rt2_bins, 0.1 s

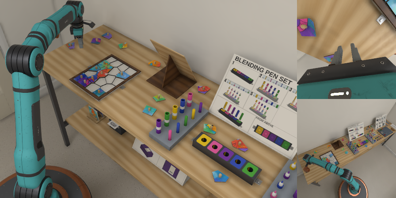R 403 722 70, 0 0 -100, -16 -99 0, 27. Base. Camera 370 -842 1092, 19 69 -69, 96 -27 -1

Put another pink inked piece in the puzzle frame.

0 119 145 128 128 128 111 193 128 128 128
